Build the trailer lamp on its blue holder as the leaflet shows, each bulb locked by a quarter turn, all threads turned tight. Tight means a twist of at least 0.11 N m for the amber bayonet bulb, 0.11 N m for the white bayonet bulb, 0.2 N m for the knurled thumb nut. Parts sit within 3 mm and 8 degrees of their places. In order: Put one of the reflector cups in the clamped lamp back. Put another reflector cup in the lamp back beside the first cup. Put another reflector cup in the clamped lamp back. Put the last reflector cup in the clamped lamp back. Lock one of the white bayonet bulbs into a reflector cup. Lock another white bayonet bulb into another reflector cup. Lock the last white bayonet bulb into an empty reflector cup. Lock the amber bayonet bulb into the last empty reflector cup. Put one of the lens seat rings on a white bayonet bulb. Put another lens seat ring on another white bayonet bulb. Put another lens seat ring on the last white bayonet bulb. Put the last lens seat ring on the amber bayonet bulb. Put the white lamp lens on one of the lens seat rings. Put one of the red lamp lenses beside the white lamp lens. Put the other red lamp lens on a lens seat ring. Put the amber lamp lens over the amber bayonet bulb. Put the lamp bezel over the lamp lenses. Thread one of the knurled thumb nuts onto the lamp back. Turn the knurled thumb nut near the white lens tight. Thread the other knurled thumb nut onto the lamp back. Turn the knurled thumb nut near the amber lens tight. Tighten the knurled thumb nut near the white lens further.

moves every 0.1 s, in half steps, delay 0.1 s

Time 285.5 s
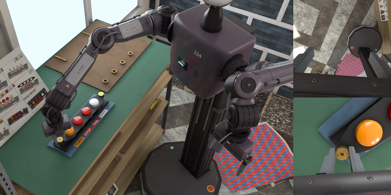C547 R415797455500600501588500547025e462697508 L566712383500600500439500579110e633639421

R504498504500566500500
R503498505500600500500
R502498504499608501500
R502498504499610501500
R502498504500610500500
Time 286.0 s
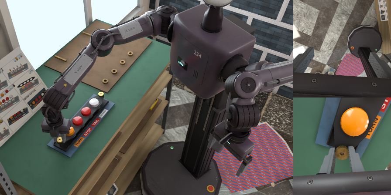C547 R415797455500600500599500484025e462701508 L566712383500600500439500579110e633639421

R502498504500610500500
R502500504500610500500
R502500504499612501500
R502500504499610501500e505506494
R500500506500610500500
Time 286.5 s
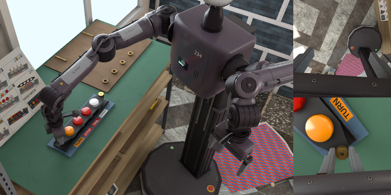C547 R416797454500600501544500410025e463706507 L566712383500600500439500579110e633639421

R500500506500610500500e508502491
R502500507500612500500
R502500507500612500500e503502497
R502500507500612500500
R502500507501612501500e507500493
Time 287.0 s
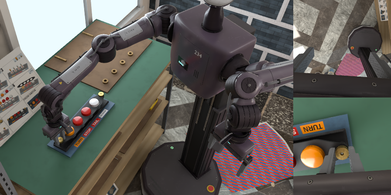C547 R416797454500600500435500424025e463706507 L566712383500600500439500579110e633639421

R502498507501612501500
R502498507500610500500e505502494
R502500507500612500500
R503500505500614500500e507500490
R503498505499614501500
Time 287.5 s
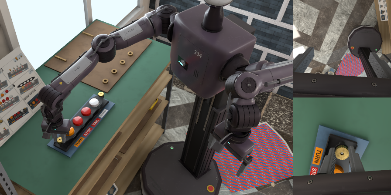C547 R415797454500600500402500519026e464707506 L566712383500600500439500579110e633639421

R503498505500612500500e505502497
R503498505500610500500
R502498504500612500500e509504490
R503498505500592500500
R503498505500546500500
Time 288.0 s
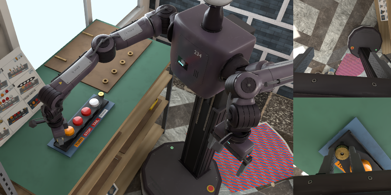C547 R415797454500600500470500595026e463706507 L566712383500600500439500579110e633639421

hold
hold
hold
hold
R505498507
R506498508
